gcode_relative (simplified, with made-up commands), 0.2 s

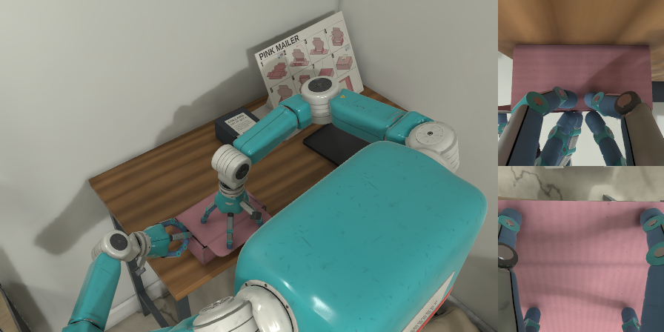R 381 -19 883, 4 0 -100, 72 69 3, 126, tips 0 -73 123, 73 0 123, 0 73 123, -73 0 123. L 441 93 867, -3 -85 -52, 72 34 -61, 16, tips 0 14 123, 14 0 123, 0 -15 123, -15 0 123. Base. Camera -217 481 1841, 52 -49 -70, -69 -72 -1

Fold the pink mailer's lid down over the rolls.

T1 G91 G1 X0.0 Y0.0 Z-13.9 A-0.1 B-3.0 C0.0 S126.1
T2 G91 G1 X0.0 Y0.0 Z0.0 A0.0 B0.0 C0.0 S0.7
T2 M100 (middle) 0.0 0.9 -0.8
